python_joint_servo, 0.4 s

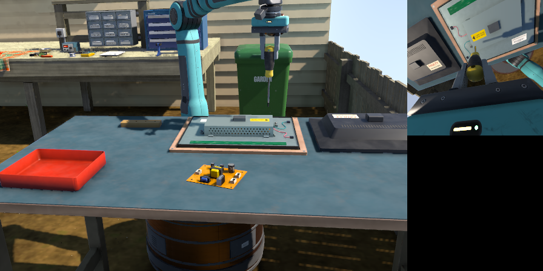R joints -39 -12 95 1 97 -130, 421 293 1114, -1 0 -100, -19 -98 0, 31. Base. Camera 1706 240 1296, -93 -12 -33, -12 99 -4
arm.servo_j([-0.680, -0.202, 1.658, 0.009, 1.693, -2.264])
arm.gripper.move(0.031)
base.move(0.000, 0.000, 0.000)

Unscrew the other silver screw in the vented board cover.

arm.servo_j([-0.596, -0.229, 1.683, 0.007, 1.684, -1.332])
arm.gripper.move(0.000)
